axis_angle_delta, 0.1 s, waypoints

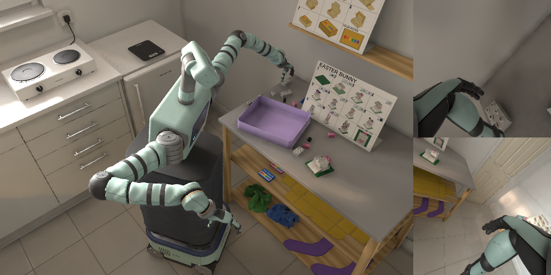R 378 -419 213, 0 0 -100, 99 17 0, 81, tips 13 -10 103, 18 89 104, 3 90 105. L 363 765 50, 0 0 -100, -49 -87 0, 70, tips 13 2 105, 18 -80 106, 3 -80 105. Base. Camera 611 -1044 1298, -29 66 -70, 93 36 -5

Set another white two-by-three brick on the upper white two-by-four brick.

right position: 0.0 -0.1 0.0; rotation: -0.46 -0.74 0.50 0.7; thumb: 0.0 0.0 0.0; index: 0.0 0.0 0.0; middle: 0.0 0.0 0.0
left position: -0.2 -0.1 -0.4; gripper: 6.1; thumb: 0.0 -0.5 0.0; index: 0.0 0.3 0.0; middle: 0.0 0.5 0.0
base: 0.0 0.0 0.0
